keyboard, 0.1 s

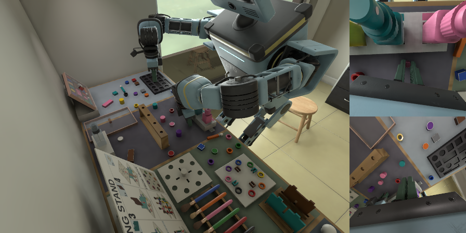R -117 495 811, 0 100 0, -11 0 99, 4. L 51 650 650, 17 98 5, 28 0 -96, 14. Base. Camera 666, -2 68 73, 100 3 0

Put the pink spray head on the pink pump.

R> z3 L> r14 x6
